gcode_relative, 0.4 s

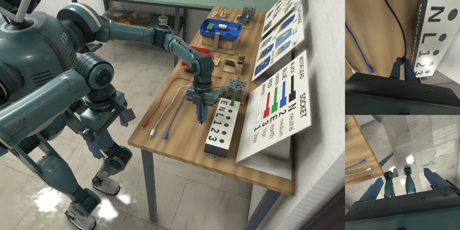R 412 -128 242, 0 0 -100, 0 -100 0, 110. L 559 210 72, 16 -20 -97, 97 -12 19, 11. Base. Camera 725 -427 730, -29 64 -71, 90 43 1

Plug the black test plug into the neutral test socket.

T2 G91 G1 X22.8 Y34.3 Z30.7 A21.5 B-5.8 C-12.7 S0.0
